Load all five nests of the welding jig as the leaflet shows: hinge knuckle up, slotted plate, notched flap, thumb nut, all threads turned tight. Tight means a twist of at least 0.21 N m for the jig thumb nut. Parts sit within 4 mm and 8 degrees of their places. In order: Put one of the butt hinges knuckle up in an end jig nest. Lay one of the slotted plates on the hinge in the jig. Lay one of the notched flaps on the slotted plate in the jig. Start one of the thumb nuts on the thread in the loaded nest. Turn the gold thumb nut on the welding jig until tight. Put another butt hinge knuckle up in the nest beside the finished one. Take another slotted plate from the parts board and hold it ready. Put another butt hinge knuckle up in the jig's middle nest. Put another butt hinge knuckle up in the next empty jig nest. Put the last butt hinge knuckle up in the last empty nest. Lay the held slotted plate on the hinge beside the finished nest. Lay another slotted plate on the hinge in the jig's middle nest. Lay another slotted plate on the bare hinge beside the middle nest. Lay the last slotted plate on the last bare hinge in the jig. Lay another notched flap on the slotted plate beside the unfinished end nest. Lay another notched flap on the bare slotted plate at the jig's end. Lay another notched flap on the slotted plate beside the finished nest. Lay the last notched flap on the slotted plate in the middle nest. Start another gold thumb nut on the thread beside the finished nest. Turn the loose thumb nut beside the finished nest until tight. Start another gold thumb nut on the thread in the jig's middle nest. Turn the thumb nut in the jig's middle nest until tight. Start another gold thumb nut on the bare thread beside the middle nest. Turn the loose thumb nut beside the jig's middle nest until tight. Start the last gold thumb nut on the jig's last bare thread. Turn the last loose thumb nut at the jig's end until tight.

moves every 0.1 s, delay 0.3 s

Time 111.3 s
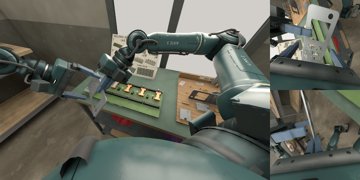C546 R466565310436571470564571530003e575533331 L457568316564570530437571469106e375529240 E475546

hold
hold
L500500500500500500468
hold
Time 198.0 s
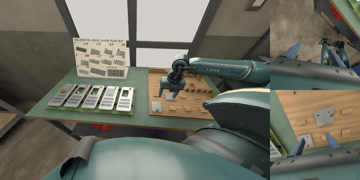C546 R554606335500600500600500492071e617542296 L395574258500600500593499538094e372533187 E475546

R556501490
R557502489500500499500
R557502489
R558501489e502491460
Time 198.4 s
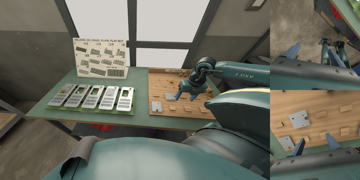C546 R578606329499600500600501492071e625536274 L395573258500600500593499538094e372533187 E475546

R558501489e500493465
R557501489e499496469
R557502489e498496476
R554503490e498497482 L500500500
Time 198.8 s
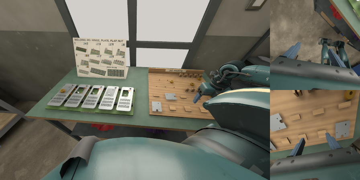C546 R602607324499600500600501491071e626532257 L395573258500600500593499538094e372533187 E475546

R537508492e499501490
R518513496
R506510499
hold
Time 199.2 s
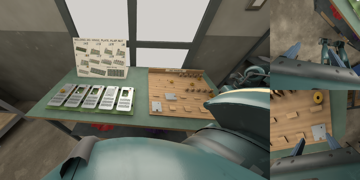C546 R622608320499600500600501491071e626531249 L395573258500600500593500538094e372532187 E475546

R500500500
hold
R499502500
R498509499
R498517499500500499500
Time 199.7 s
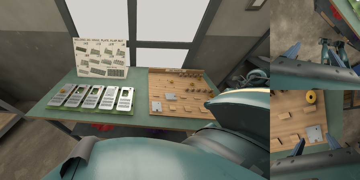C546 R624611319499600500600501492071e626531249 L395573258500600500593500538094e372532187 E475546

R498517499
R499512500
R500507500
R500504500
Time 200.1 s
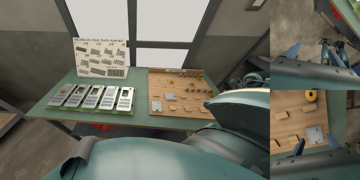C546 R623616319500600500600500492071e626532251 L395573258500600500593500538094e372532187 E475546

R500503500
hold
hold
R500500500500500500479
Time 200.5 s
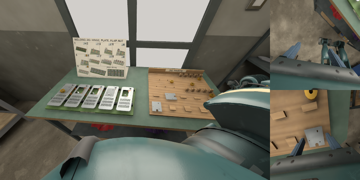C546 R623619319500600500600500491071e626532252 L395573258500600500593500538094e372532187 E475546

hold
hold
hold
hold
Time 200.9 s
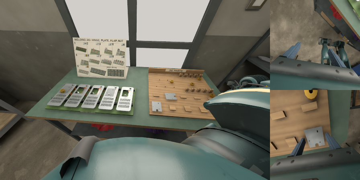C546 R623619319500600500600500491060e626532252 L395573258500600500593500538094e372532187 E475546

hold
R500500500500500500494
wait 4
R500487500
R496475501e499498492
R479474504e500500496
R461480509
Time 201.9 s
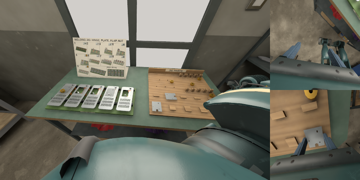C546 R623617319500600500600500491055e626531251 L395573258500600500593500538094e372532187 E475546

R448489513
R442495513
R440498513500500501500
R440498513e499510538
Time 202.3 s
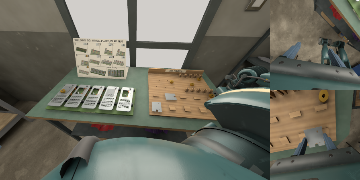C546 R610609323501600500600499491055e626532254 L395574258500600500593500538094e372533187 E475546

R440498513e497513542
R441498514500500501500e494514546
R441498513
R441498514
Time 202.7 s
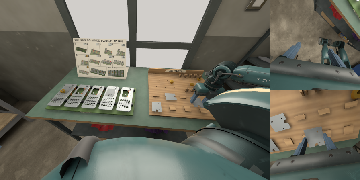C546 R585608328501600500600499491055e626535269 L395574258500600500593500538094e372533187 E475546

R441498514
R441498513
R440498513
R440498513
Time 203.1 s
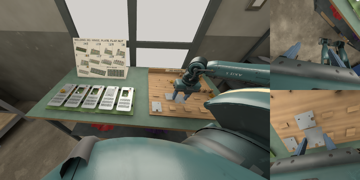C546 R560607335500600500600499492055e619541292 L395573258500600500593500538094e372533187 E475546

R441498514500500501500
R441498514e455508543
R441498514
R441497514
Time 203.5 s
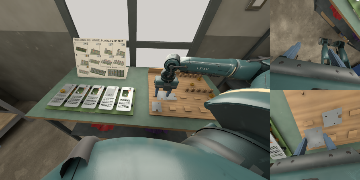C546 R535606341500600500600500492055e604547313 L395573258500600500593500538094e372533187 E475546

R441498513
R441498513
R441498514
R444499513
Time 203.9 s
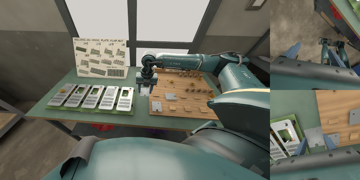C546 R510605347500600499600500491055e582549328 L395573258500600500593500538094e372532187 E475546

R459505510
R477511506
R492510502
hold
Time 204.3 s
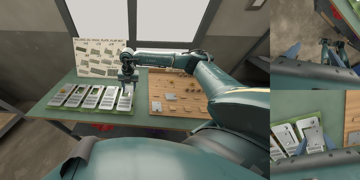C546 R488605352501600500600499492055e560551335 L395573258500600500593500538094e372532187 E475546

R500501500
hold
hold
R501505500
R501509499501500499500
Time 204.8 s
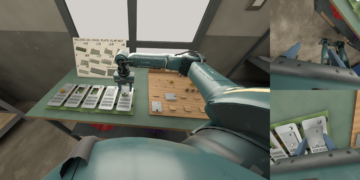C546 R486608352500600500600500492055e558552335 L395573258500600500593500538094e372532187 E475546

R501511499
R500510500
R500508501
R500506500
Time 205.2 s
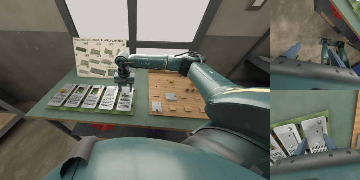C546 R486611352501600501600499492055e558553335 L395573258500600500593500538094e372532187 E475546

R500504500
R500503500
R500502500
R500502500500500500510
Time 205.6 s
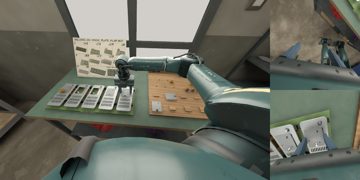C546 R486614352501600501600499492055e558555334 L395573258500600500593500538094e372532187 E475546

R500501500500500500509
hold
hold
hold
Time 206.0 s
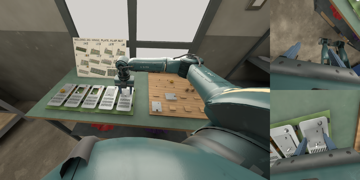C546 R486614352501600501600499492061e558555334 L395573258500600500593500538094e372532187 E475546

hold
R500488500
R500476500
R500469501
R501472500
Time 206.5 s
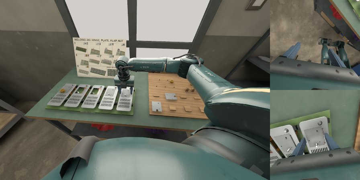C546 R486613352501600501600499492064e558554334 L395573258500600500593500538094e372532187 E475546

R500482500
hold
R500500500
hold
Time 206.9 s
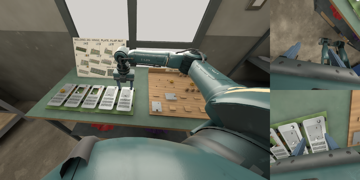C546 R486602352501600501600499491064e558550335 L395573258500600500593500538094e372532187 E475546

hold
B503504504
B507511511
B512520519
B516527525
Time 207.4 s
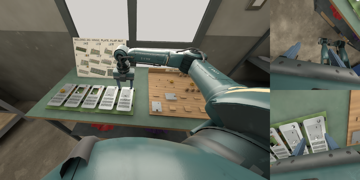C546 R486602352501600501600499492064e558550335 L395573258500600500593500538094e371532187 E475546

B519531530
B520533532
B520533532
B519531530
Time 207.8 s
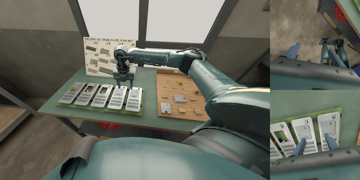C546 R486602352501600501600499492064e558550335 L395573258500600500593500538094e372532187 E475546

B516527526
B512520519
B508512512
hold
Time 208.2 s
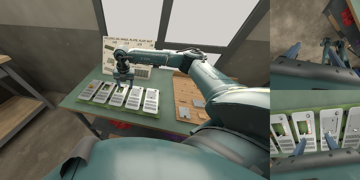C546 R486602352501600501600499492064e559550335 L395573258501600500593499538094e372532187 E475546

hold
hold
hold
hold
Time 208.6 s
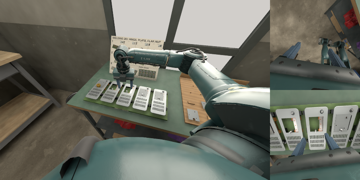C546 R486602352501600501600499492064e558550335 L395573258501600500593499538094e372532187 E475546

hold
hold
R514501497500495500507
R529501495500490500500
R544502492500486500500
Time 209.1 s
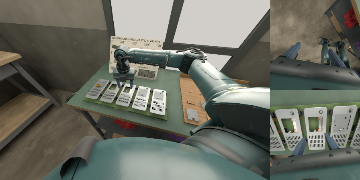C546 R486602352501600501600499492064e558550335 L395573258500600500593500538094e372532187 E475546

R552502490500484500500
R556503489500482500500
R556503490499482500500
R556503490499482499500
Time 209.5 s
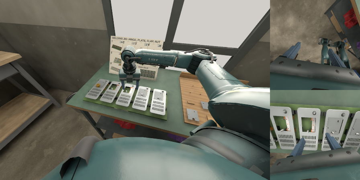C546 R500603350500600501600499507071e575549331 L395573258500600500593499538094e372532187 E475546

R556503490500482499500
R555502490500482500500
R555502490500482500500
R556503490500481499500
